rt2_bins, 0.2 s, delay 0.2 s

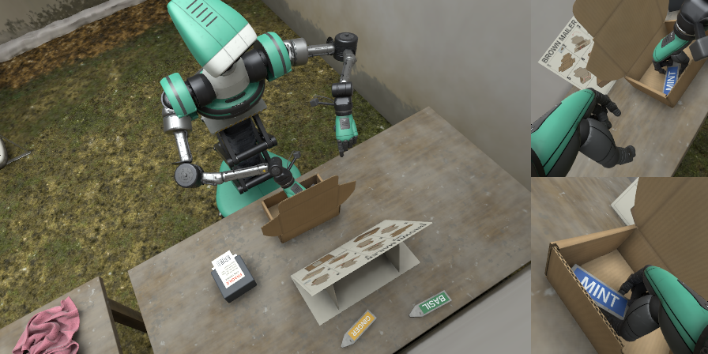R 546 48 797, 0 0 -100, 93 38 0, 21, tips 15 21 124, 16 71 125, 7 43 71, -9 40 64, -21 39 57. L 483 256 952, 0 1 -100, -91 42 0, 36, tips 15 -12 124, 15 -82 125, 6 -44 74, -9 -40 66, -22 -39 59. Base. Camera 1131 -241 2049, -52 15 -84, 45 88 -13

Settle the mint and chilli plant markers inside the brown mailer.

0 128 128 128 128 128 128 246 129 130 127 128 125 126 128 128 127 128 128 126 128 128 127 128 128 128 128 128 128 160 128 128 128 128 128 128 128 128 128 128 128 128 128 128 128 128 128 128
